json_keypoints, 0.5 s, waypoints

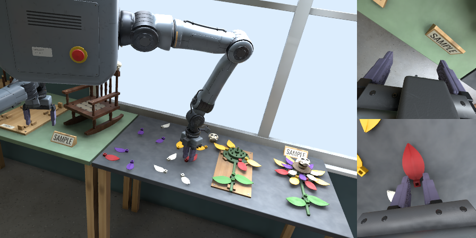R 125 -499 23, 0 0 -100, -82 -58 0, 27. L 250 170 123, 0 0 -100, 0 -100 0, 94. Base. Camera -874 -181 739, 87 -21 -45, -17 -98 13
{"right": {"points": [124.6, -499.5, 142.9, 143.9, -485.8, 22.9, 105.6, -512.9, 22.8]}, "left": {"points": [249.9, 169.9, 243.1, 249.9, 112.9, 123.1, 249.8, 226.9, 123.1]}, "base": [0.0, 0.0, 0.000]}

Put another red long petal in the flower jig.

{"right": {"points": [124.7, -499.2, 136.5, 137.1, -490.2, 16.6, 112.9, -507.9, 16.5]}, "left": {"points": [249.8, 169.6, 243.1, 249.9, 112.5, 123.1, 249.9, 226.5, 123.1]}, "base": [-0.2, 0.1, 0.000]}
